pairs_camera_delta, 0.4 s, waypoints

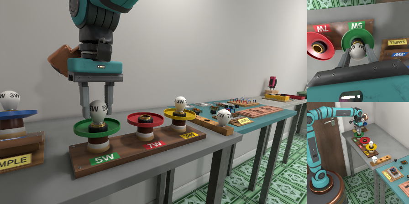R -135 23 373, -5 98 20, -74 10 -67, 44. Camera 978, 5 -98 -21

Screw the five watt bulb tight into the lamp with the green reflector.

position x=+0 y=+0 z=+0 rotation rx=-2.5 ry=+56.3 rz=+11.8 grip=-5
